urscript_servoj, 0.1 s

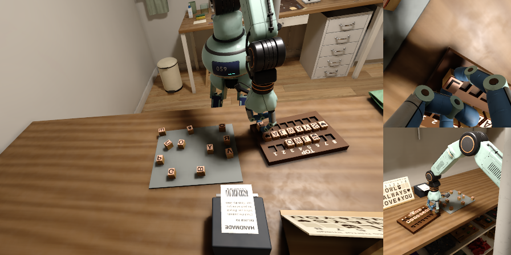R joints -21 45 85 -4 45 -94, 513 209 867, -3 -1 -100, -46 89 0, 29, tips 0 28 102, 17 9 147, -17 8 146. Torso joints 290. Camera 1024 230 1356, -65 -35 -68, -32 93 -17
servoj([-0.3751, 0.7789, 1.4873, -0.0672, 0.7936, -1.6331])
rq_move(203)
set_thumb([0.000, 0.028, 0.102])
set_index([0.017, 0.009, 0.147])
set_middle([-0.017, 0.008, 0.146])
set_torso([0.290])

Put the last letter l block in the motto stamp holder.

servoj([-0.3755, 0.7818, 1.4880, -0.0685, 0.7905, -1.6314])
rq_move(205)
set_index([0.015, 0.010, 0.145])
set_middle([-0.015, 0.011, 0.146])
